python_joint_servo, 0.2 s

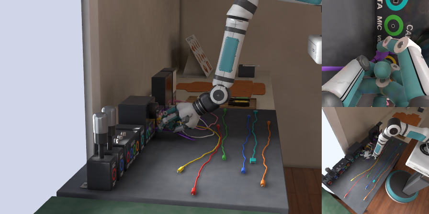R joints -26 70 97 32 -44 46, 693 206 34, 82 -1 -57, 32 -82 48, 24, tips 0 22 116, 20 -9 146, 3 15 142, 18 -13 96, 24 8 74. Torso joints 813. Base. Camera 359 1984 519, 19 -96 -21, -98 -19 0
arm.servo_j([-0.452, 1.221, 1.697, 0.555, -0.772, 0.808])
arm.gripper.move(0.024)
arm.move_thumb(0.000, 0.022, 0.116)
arm.move_index(0.020, -0.009, 0.146)
arm.move_middle(0.003, 0.015, 0.142)
arm.move_ring(0.018, -0.013, 0.096)
arm.move_little(0.024, 0.008, 0.074)
torso.move(0.813)
base.move(0.000, 0.000, 0.000)

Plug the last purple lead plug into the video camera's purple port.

arm.servo_j([-0.449, 1.222, 1.690, 0.555, -0.766, 0.805])
arm.gripper.move(0.026)
arm.move_thumb(0.000, 0.032, 0.091)
arm.move_index(0.010, 0.002, 0.139)
arm.move_middle(0.009, 0.004, 0.139)
arm.move_ring(0.012, -0.017, 0.093)
arm.move_little(0.019, 0.006, 0.093)
